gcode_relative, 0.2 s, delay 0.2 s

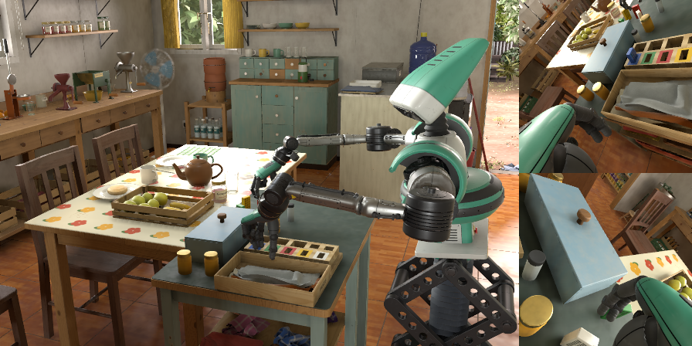R 655 -191 913, 0 0 -100, 79 61 0, 37, tips 15 21 124, 24 73 125, 7 73 125, -10 40 66, -21 39 60. L 412 417 1003, 0 -1 -100, -78 63 0, 57, tips 15 -11 124, 24 -83 125, 6 -83 125, -10 -40 66, -22 -39 59. Base. Camera -70 1591 1594, 37 -88 -29, -92 -38 -2

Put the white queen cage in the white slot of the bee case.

T1 G91 G1 X0.4 Y0.0 Z-17.5 A0.0 B0.0 C-0.2 S31.0
T1 M100 (thumb) 0.5 1.8 0.0
T1 M100 (middle) 0.0 -1.2 0.1
T1 M100 (little) -0.3 0.1 -1.0
T2 G91 G1 X0.0 Y0.0 Z0.0 A0.0 B0.0 C0.0 S57.0
